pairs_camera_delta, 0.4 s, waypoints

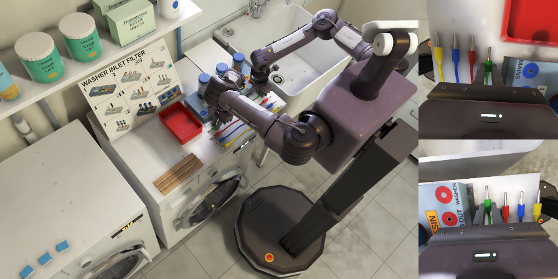R 257 -227 1668, 15 35 92, 65 67 -36, 14. L 29 -63 1560, -24 63 74, -65 -67 36, 14. Base. Camera 1320, 5 -51 -86

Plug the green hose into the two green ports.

R: position x=-1 y=-6 z=-10 rotation rx=-0.7 ry=-0.6 rz=+0.9 grip=-14 | L: position x=+0 y=-6 z=-10 rotation rx=+0.5 ry=+0.2 rz=-0.7 grip=-14 | base forward=+0 left=+0 turn_left=+0.0
